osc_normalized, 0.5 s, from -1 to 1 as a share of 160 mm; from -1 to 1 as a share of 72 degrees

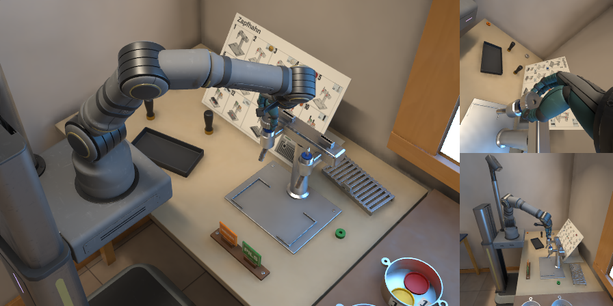R 401 -192 283, 0 0 -100, 44 90 0, 35, tips 13 13 105, 20 59 105, 6 61 105. Base. Camera -340 -810 1198, 48 48 -73, 72 -70 1

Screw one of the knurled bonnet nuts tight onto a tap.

[-0.003, 0.002, -0.061, 0.000, 0.000, 0.000, 0.51, 0.000, 0.000, 0.000, 0.000, 0.000, 0.000, 0.000, 0.000, 0.000, 0.000, 0.000, 0.000]
